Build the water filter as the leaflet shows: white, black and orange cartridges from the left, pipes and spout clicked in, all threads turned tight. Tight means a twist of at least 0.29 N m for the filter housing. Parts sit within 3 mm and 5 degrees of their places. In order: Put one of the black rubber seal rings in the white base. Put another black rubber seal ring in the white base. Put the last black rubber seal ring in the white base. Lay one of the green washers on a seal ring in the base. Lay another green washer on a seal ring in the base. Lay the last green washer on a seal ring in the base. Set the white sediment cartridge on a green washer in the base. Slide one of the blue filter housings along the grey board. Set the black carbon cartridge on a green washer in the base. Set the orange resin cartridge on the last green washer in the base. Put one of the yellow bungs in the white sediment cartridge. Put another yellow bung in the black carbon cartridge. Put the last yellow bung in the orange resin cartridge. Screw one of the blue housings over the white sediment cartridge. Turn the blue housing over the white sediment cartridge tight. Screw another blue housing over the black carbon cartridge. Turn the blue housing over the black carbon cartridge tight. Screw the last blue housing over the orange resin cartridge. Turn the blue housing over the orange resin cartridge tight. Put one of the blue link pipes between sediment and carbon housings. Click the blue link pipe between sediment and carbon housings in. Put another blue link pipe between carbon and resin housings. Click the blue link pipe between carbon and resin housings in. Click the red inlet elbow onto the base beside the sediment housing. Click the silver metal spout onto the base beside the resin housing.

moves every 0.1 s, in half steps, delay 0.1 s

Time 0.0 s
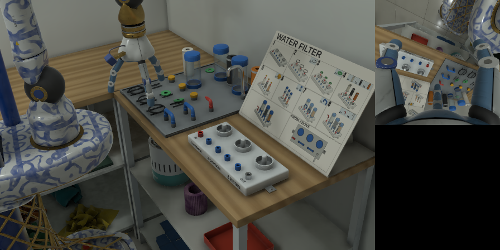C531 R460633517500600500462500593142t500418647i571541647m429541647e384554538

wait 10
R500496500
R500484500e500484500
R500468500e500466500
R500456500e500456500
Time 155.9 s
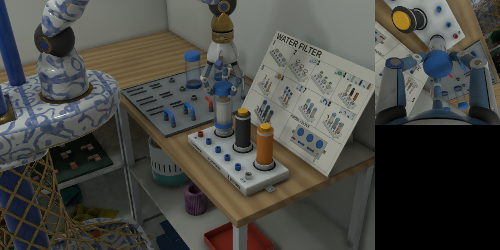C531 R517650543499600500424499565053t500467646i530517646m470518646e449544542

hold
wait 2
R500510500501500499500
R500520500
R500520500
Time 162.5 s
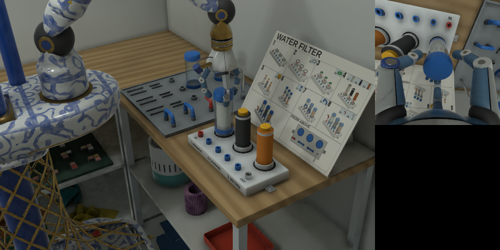C531 R516655543500600500476500597067t500458647i536521646m464521646e451545547

R500500500501478499500
R499500501500496500500
hold
Rt500503500i498499500m502499500
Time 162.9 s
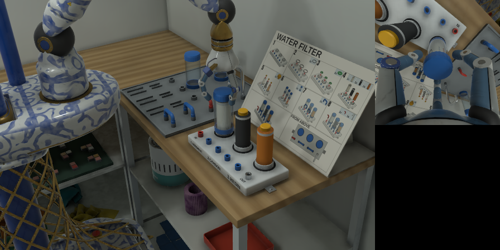C531 R516655543500600500449500586067t500458647i536521646m464521646e451545544

Rt500505500i496497500m504498500
Rt500505500
Rt500505500i496497500m504498500
Rt500505500i496498500m500501500
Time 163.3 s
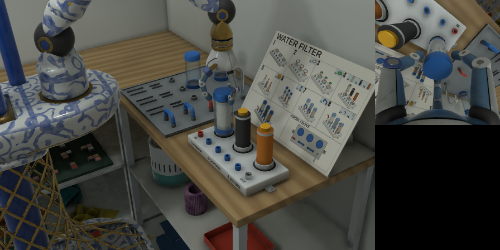C531 R516655543500600500450500586061t500462647i533519647m466519647e451545544

Rt500505500i496498500m499500500
Rt500501500i496498500
Rt500503499i497498499m505497499
Rt500508497i491494497m512493497
Rt500513496i485491495m518490495
R500500500500508500500t500514496i483490494m518490495
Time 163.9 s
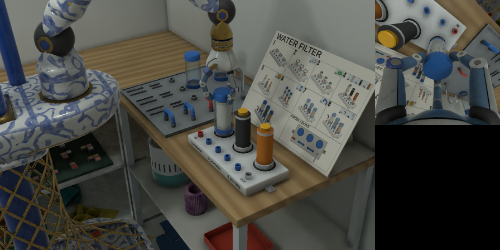C531 R516655543500600500450500586054t500466646i530517646m467519646e451545544

R500498500500546500500m517490494
R499500499500586500500t500513496i484491494
R497500500500604500500
R500500500499608501500m516488495
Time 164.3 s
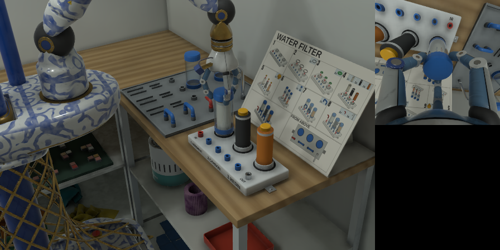C531 R516655543500600500490500600053t500467646i530516646m468520646e451545547

R500500500499610501500
R499500499500610500500
R499500499500610500500i482492494
R499500499500608500500
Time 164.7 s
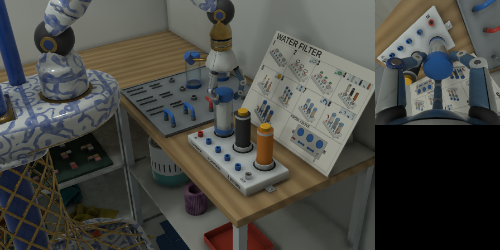C531 R516655544500600500566500575053t500467646i530516646m469520646e452544553

R499500499499608501500
R500500497500610503500
R500500497500610500500
R500500497500608500500
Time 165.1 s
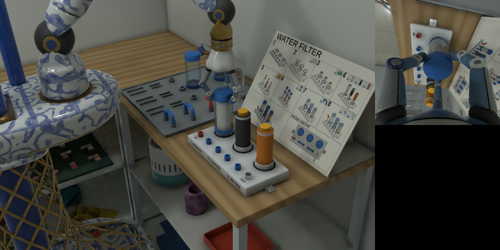C531 R516655544500600500600500504053t500467646i530516646m469520646e453545559

R499500496499608501500i482493494m514487495
R499502496499610501500
R499502496500610500500
R499500496500610500500i481493494m513487495
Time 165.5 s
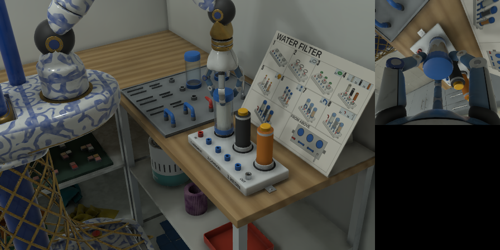C531 R517655544500600500572500430053t500467646i531516646m469519646e454546565

R499502496499610501500
R497502494499608501500e508518539
R497502494499608501500
R496502496499608501500
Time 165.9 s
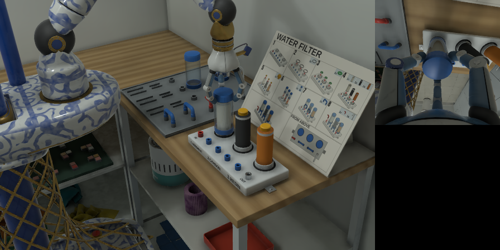C531 R517655544500600500499500400053t500466647i530516646m468518646e455549572

R496502496500610500500i482495494m514490495
R496502496500610500500
R496502496499610501500
R496502496499602501500
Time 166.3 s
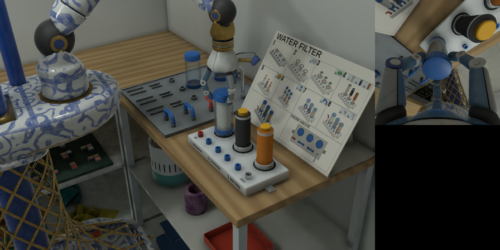C531 R517655544501600500426501432053t500466647i529516646m467517646e456553579

R496502498499564501500i485494495m516491495
hold
hold
R496500498500500500500
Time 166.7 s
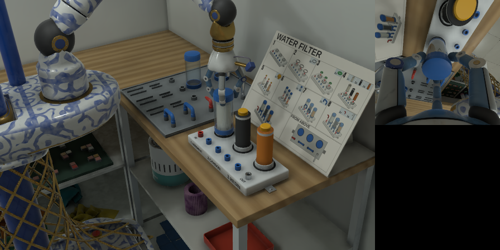C531 R517656544500600500406500465053t500466647i528516646m467517646e457556583

hold
hold
R499502499499494501500t500511497i489495496m513493496
R499502499499492501500t500504499i496498499m504498499
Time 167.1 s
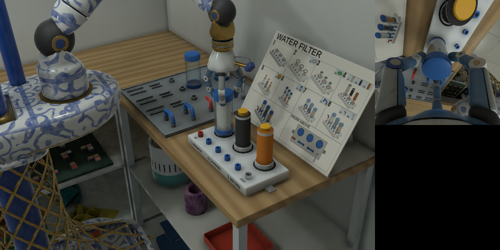C531 R517656544501600500406501465053t500466647i528516646m467517646e457555583

R496500498500492500500t500499500i501500500m500501500
R497500500500484500500t500498500m499501500
R497502500501450501500t500498500i502501500
R499502501501414501500t500499500i502501500m498502500
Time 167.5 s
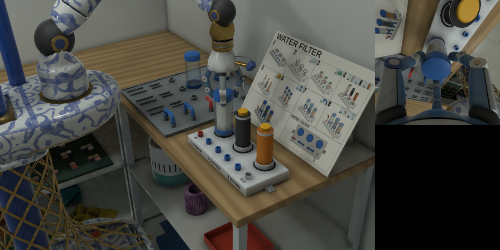C531 R517656543500600500411500455057t500463647i529517646m465517646e457555583

R499500501500396500500t500496500i506503500m497503500
R499498501500392500500t500496500i506503500m498502500
R499498501500392500500m500502500
R501498501500392500500t500499500
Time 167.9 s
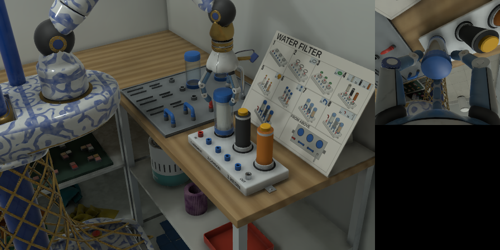C531 R517656544500600500467500406066t500459647i534520646m463520646e456551577

R499500501500392500500
R499498501500392500500
R499498501501392501500
R500498500501394501500
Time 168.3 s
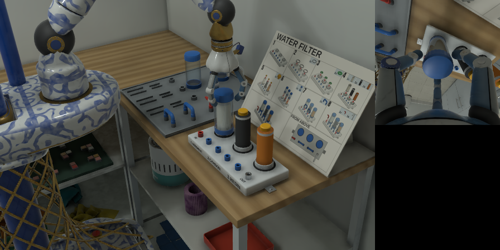C531 R516656544500600499546499411067t500458647i536520646m464521646e454548570

R499500499503394500500
R499500499501394499500e496492474
R499500499500392500500
R500500500500392500500
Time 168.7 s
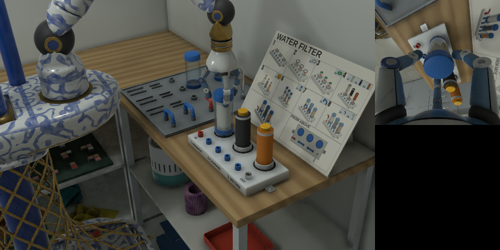C531 R516656544500600500596500471067t500458647i536520646m464521646e453546563

R500498500500392500500
R499498499500394500500
R499500499500394500500
R500500500501392501500
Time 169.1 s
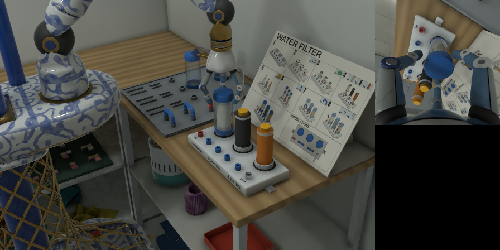C531 R516656543500600499587500549067t500458647i536520646m464521646e452545557

R501500499501392501500
R501500499501394499500
R500498500501394499500
R500498500500392500500
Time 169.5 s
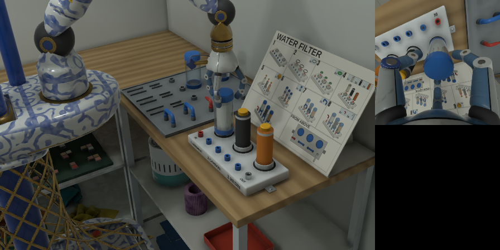C531 R516656543500600500526500597067t500458647i536520646m464521646e452545551

R501500499500392500500
R501500499501400499500
R500498500501438499500
R500498500500478500500
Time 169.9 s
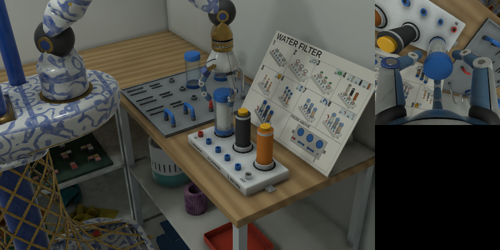C531 R517656543500600500453500588067t500458647i536520646m464521646e451545544

hold
hold
Rt500503500i498499500m502499500
Rt500505500i496498500m504498500
Rt500505500
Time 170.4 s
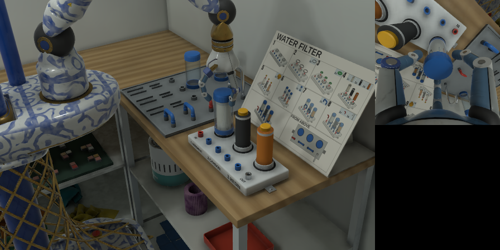C531 R517656543500600500450500586067t500459647i536520646m464521646e451546544

Rt500506500i496498500m504498500
R500500500t500506500i496498500m499500500
Rt500506500i496498500m499500500
Rt500501500i496498500
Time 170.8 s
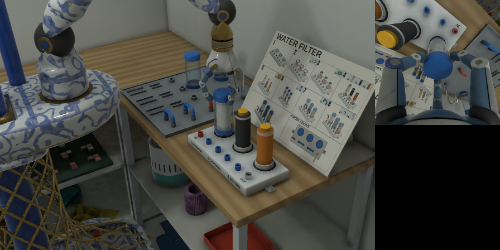C531 R517656543500600500450500586057t500465647i531518646m466519647e451546544

Rt500505499i495497499m507496499
Rt500510496i489493496m514492496
Rt500515495i483490494m519489495
R500500500500508500500m517490495
R499500501500546500500
R497500500500586500500
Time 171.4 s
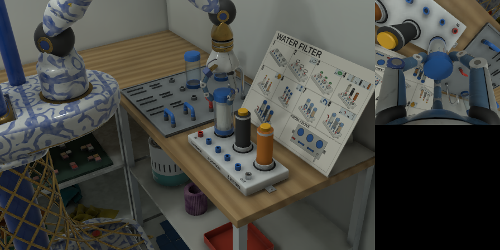C531 R517656543500600500455500589053t500468646i530516646m468519646e451546544

R497500500500604500500
R497500500499608501500
R499500501499608501500
R500500500499610501500
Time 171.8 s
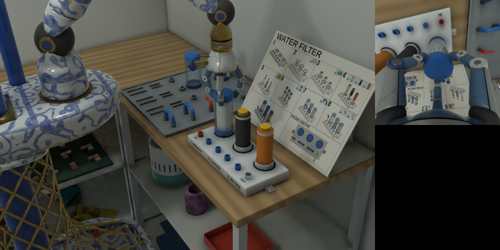C531 R516656543500600500530500595053t500468646i530517646m468519646e452545549

R500502500500610500500
R500502500500610500500
R500502500499608501500
R500502497499608501500e506506537
